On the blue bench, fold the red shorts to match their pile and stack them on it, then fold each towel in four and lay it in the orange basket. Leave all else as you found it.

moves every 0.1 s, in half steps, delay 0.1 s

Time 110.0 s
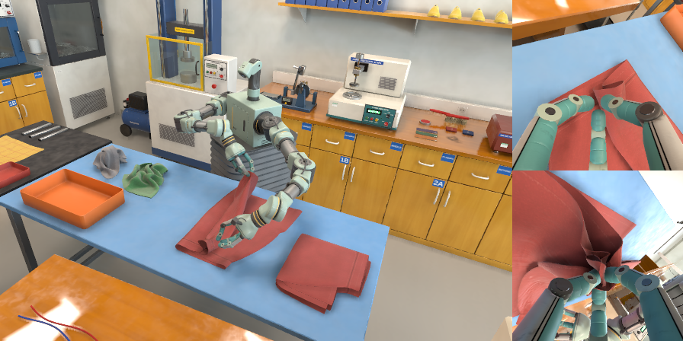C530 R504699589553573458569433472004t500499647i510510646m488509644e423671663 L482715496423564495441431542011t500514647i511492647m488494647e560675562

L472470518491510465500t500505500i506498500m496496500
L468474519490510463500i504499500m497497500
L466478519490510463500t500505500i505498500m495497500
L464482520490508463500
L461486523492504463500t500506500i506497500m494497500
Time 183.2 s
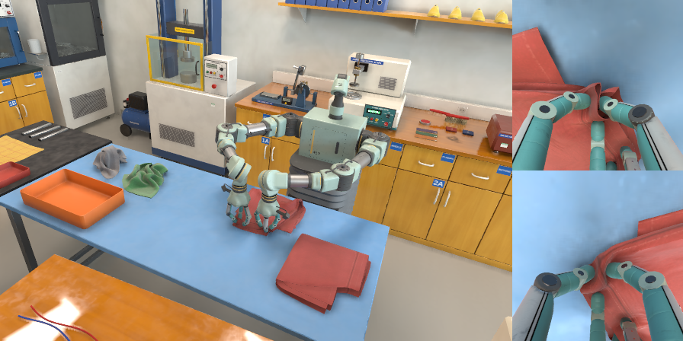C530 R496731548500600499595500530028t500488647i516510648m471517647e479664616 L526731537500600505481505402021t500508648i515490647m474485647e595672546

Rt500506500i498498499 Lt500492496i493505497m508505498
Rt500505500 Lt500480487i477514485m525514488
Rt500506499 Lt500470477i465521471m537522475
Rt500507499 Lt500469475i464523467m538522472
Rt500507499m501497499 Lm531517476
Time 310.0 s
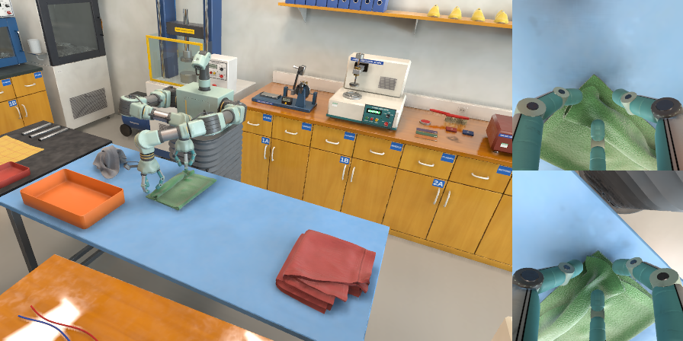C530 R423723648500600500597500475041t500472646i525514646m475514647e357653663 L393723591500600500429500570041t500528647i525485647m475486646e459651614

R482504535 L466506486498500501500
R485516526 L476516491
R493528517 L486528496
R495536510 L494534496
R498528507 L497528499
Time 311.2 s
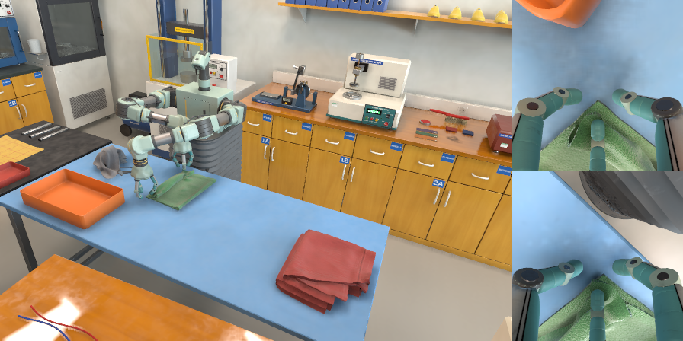C530 R420729653500600500597500476041t500472646i525514646m475514647e353657665 L387729588500600500429500570041t500528647i525485647m475486646e451657617

R501510502 L501506504
R499508503 L501506504500498500500
R497506505 L499504504
R496502508 L497502503
R494500513 L491500505
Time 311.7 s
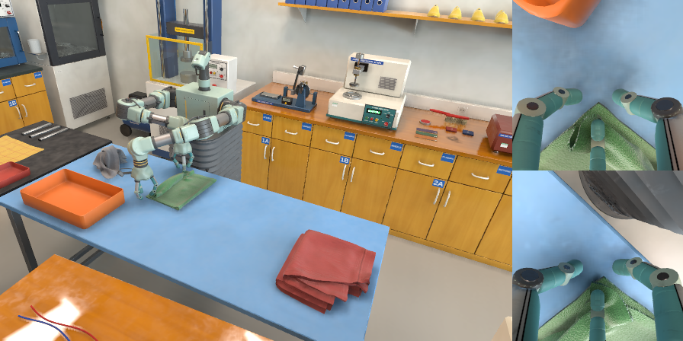C530 R420730653500600500597500476041t500472646i525514646m475514647e353658664 L387730588500600500428500570041t500528647i525485647m475486646e451658617

R490500516 L487498506m500499501
R489500516 L484498507
R489500516m500501500 L482498508
R490502516 L480498509
R490502516 L482498510
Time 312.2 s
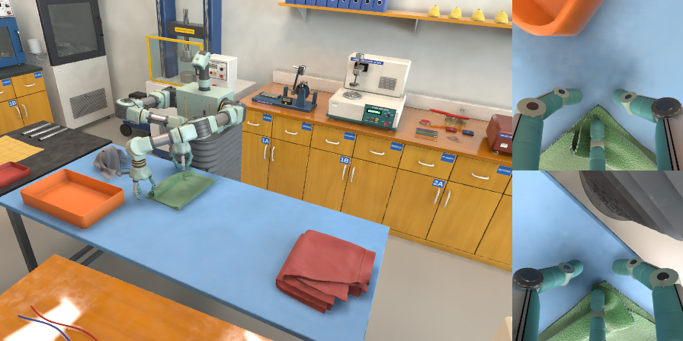C530 R418731655500600500597500476041t500472646i525514646m475514647e351658665 L385730588500600500428500569042t500528647i525485647m474485647e448658618

R490502514 L484498507m501501499
R490502514m500499500 L486500509m501502499
R490502514 L486500509
R490502514 L486500509
R492502513 L486500509m501501500
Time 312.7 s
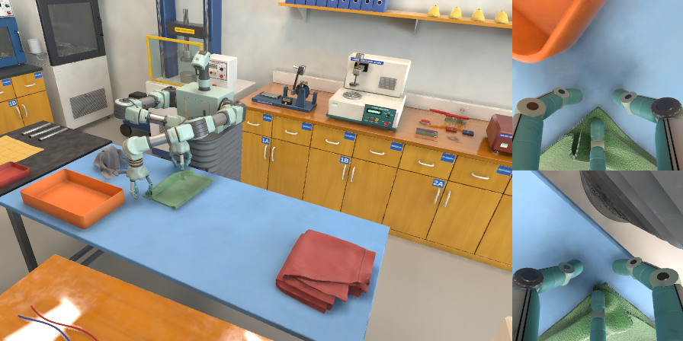C530 R416731658500600500597500476042t500472646i525514646m474515647e349659666 L381731589500600500428500569042t500528647i525485647m475486646e444659620

R492502513m501498500 L488500508
R492502513 L488502508
R492502513 L490502508
R493500511m502498500
L495500504
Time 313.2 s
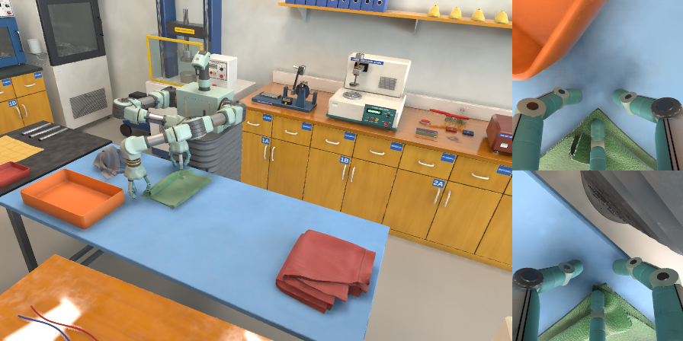C530 R415731660500600499597500476042t500472646i525514646m474515647e347659667 L379731591500600500428500569041t500528647i525485647m475486647e441660621

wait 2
Rm503499499 Lm502500500
hold
Rt500498500i501501500m502500499 L501498502501500502500t500502500i501499500m501499500
R501492502 L501490502
R501482502t500497500i502502500m500501500 L503482501501496502500t500503500i503499500m499498500
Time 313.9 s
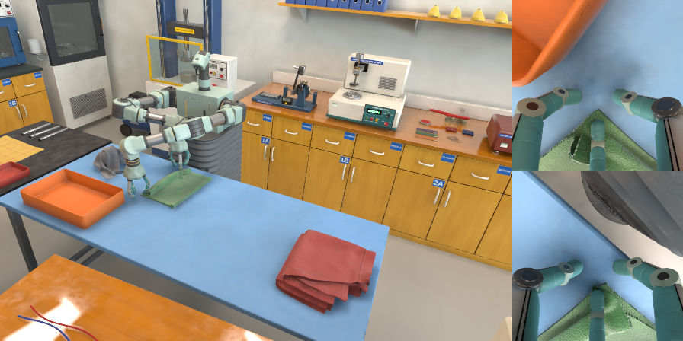C530 R414731660500600499597500476043t500471646i525514646m474514646e346659667 L378731591500600500428500569043t500529647i525485647m474485647e440660622

R500470500m499501500 L504472501501494502500i502499500m499498500
R500466500t500497500i503502500m497503500 L505466503500492500500t500503500i503498500m496497500
R499464498 L505464503500492500500m497499500
R499466498502500499500t500496500i504502500m495503500 L507464502500490500500t500503500i503498500m496499500
R496468495t500492500i507504500m492504500 L513466500498482501500t500508500i507496500m493497500
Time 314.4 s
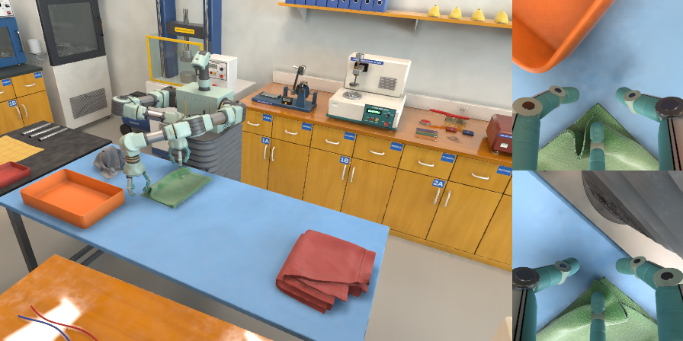C530 R414726660500600500597500475050t500467646i529517646m472517646e346656668 L378726591500600501425500566051t500533647i529483647m471483647e441658622

R496472493502502499500t500496500i504502500m496502500 L521464499498474501500t500504500i503499500m497498500
R493474492500504500500t500490500i509505500m491505500 L535466499500466500500t500510500i509495500m491495500
R492476490t500496500i504502500m496502500 L550466498500462500500t500503500i503499500m497498500
R490476489501504502500t500489500i510506500m490506500 L565466500501458502500t500510500i509495500m491495500
R487476487500504500500t500497500i503502500m497502500 L576468500500458500500t500503500i503498500m497498500
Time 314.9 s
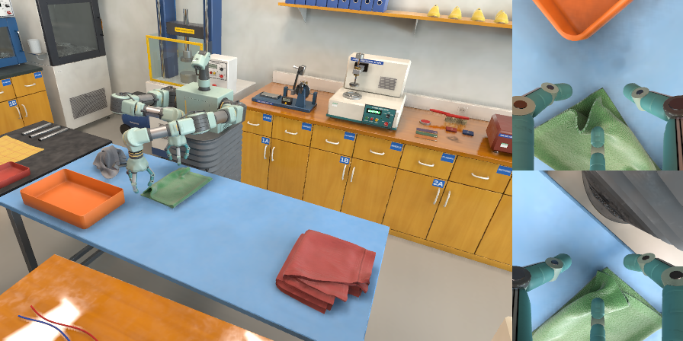C530 R413721658500600501597500474070t500457647i537522646m463522646e345652669 L383720590500600500414500551068t500543647i537479647m464479647e446653619

R484480484500504500500t500490500i509505500m491505500 L583472502500456500500t500510500i509494500m491495500
R482482483500506500500t500497500i503502500m497502500 L586476506502456499500t500503500i503498500m497498500
R479486480500506500500t500489500i510505500m490505500 L587484507502454499500t500510500i509495500m491495500
R477488476500508500500t500497500i503502500m497502500 L586488512502454499500t500503500i503498500m497498500
R470490468498510501500t500490500i509505500m491505500 L590494519500452500500t500511500i510495500m490494500
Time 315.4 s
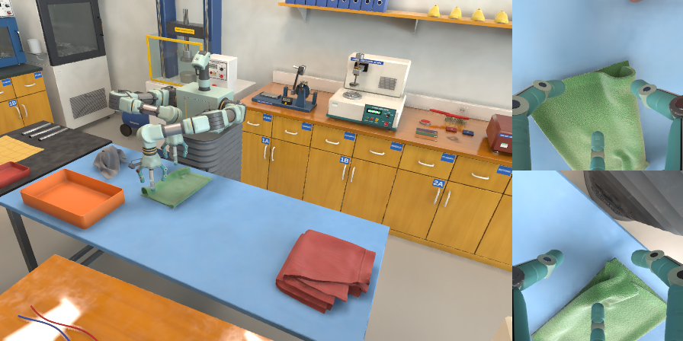C530 R409718655500600501596500471093t500445647i547527647m453527647e343650671 L399716590499600500403499524090t500553647i546473647m454474647e464647614

R466492461498510501500t500497500i503502500m497502500 L595496526500452500500t500504500i504498500m496498500
R459492452498512501500t500489500i510505500m490505500 L598498531500450500500t500511500i510494500m490494500
R457494447500512500500t500497500i502501500m498501500 L600498535502450499500t500503499i503498499m497498499e601506492
R457494445500512500500t500491500i508505500m492505500 L594498537502450499500t500510499i509495499m491495499
R457496445500512500500t500498500i501501500m499501500 L584498538502450499500t500503500i502499500m498499500
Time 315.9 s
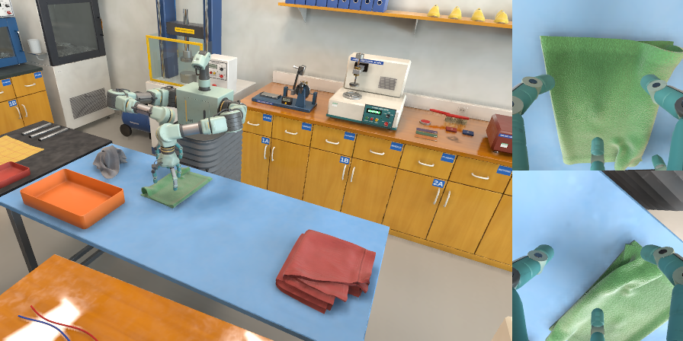C530 R403717646500600501593500464111t500436647i555532647m445532647e339649673 L417715595499600500400499491110t500563647i555468647m445468647e484645612

R462496449500512500500t500491500i508505500m492505500 L569498536502452499500t500510500i509495500m491495500
R467496452500512500500t500488501i513508500m487508500 L553498533499456498500t500512501i513492500m487492500
R474498458498510501500t500490501 L538500527499466498500t500510501
R477502463499508503500t500492499 L526502523499474498500t500507500
R481506466499508503500 L519506521500482500500t500504499
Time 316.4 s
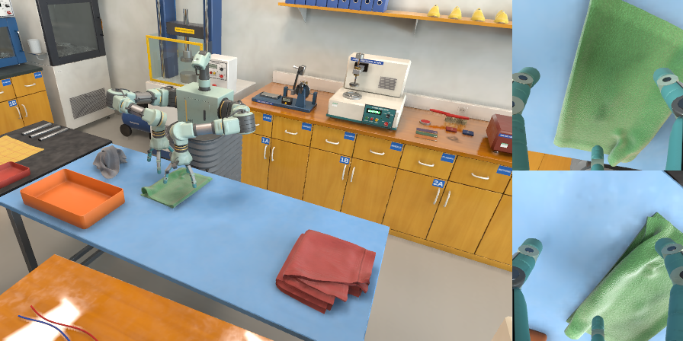C530 R396717636500600501590500457142t500421648i570541647m430541647e338649674 L429716601499600500407499463142t500579647i570459647m430459647e498646612

R484508470500508500500 L514508518502486499500
R487510473500508500500 L512512517502488499500
R490510476 L509512514500488500500
R491510478498506501500 L508514510500488500500
R492510482498506501500 L504512507500488500500
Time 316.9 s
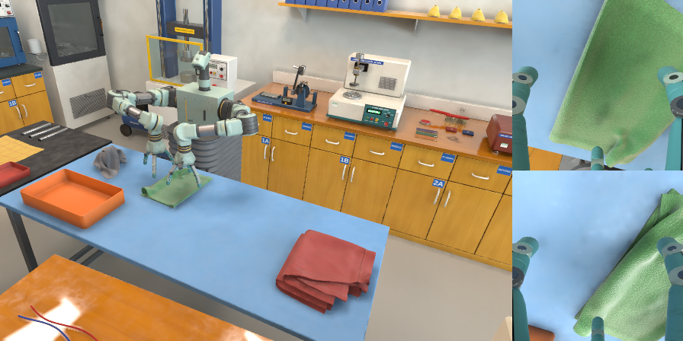C530 R393719630500600501588501453142t500418646i571541647m429541647e339651673 L432718604499600500411500454142t500582646i571459647m429459647e502648612

L502508506
R498504494
hold
hold
hold
